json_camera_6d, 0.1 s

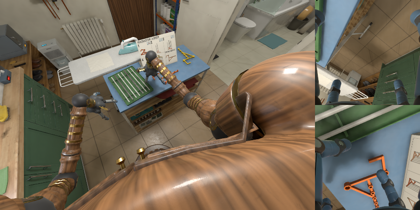R -68 -270 1013, -8 25 97, 47 -85 25, 78, tips 0 -56 179, 146 0 158, 0 42 179, -146 0 158. L -444 8 852, -10 11 99, 36 93 -7, 195, tips 0 110 179, 110 0 179, 0 -110 179, -110 0 179. Base. Camera 853, 0 -48 -88
{"right": {"position": [-0.068, -0.270, 1.013], "rotation": [-0.881, -0.471, 0.047, 0.467, -0.847, 0.255], "gripper": 0.078, "thumb": [0.000, -0.056, 0.179], "index": [0.146, 0.000, 0.158], "middle": [0.000, 0.042, 0.179], "ring": [-0.146, 0.000, 0.158]}, "left": {"position": [-0.444, 0.008, 0.852], "rotation": [0.927, -0.353, 0.131, 0.363, 0.929, -0.067], "gripper": 0.195, "thumb": [0.000, 0.110, 0.179], "index": [0.110, 0.000, 0.179], "middle": [0.000, -0.110, 0.179], "ring": [-0.110, 0.000, 0.179]}, "base": [0.000, 0.000, 0.000]}

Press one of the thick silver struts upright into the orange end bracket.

{"right": {"position": [-0.118, -0.269, 1.018], "rotation": [-0.841, -0.532, 0.100, 0.538, -0.801, 0.264], "gripper": 0.054, "thumb": [0.000, -0.042, 0.179], "index": [0.146, 0.000, 0.157], "middle": [0.000, 0.029, 0.179], "ring": [-0.146, 0.000, 0.157]}, "left": {"position": [-0.444, 0.008, 0.852], "rotation": [0.927, -0.353, 0.130, 0.363, 0.929, -0.066], "gripper": 0.195, "thumb": [0.000, 0.110, 0.179], "index": [0.110, 0.000, 0.179], "middle": [0.000, -0.110, 0.179], "ring": [-0.110, 0.000, 0.179]}, "base": [0.000, 0.000, 0.000]}
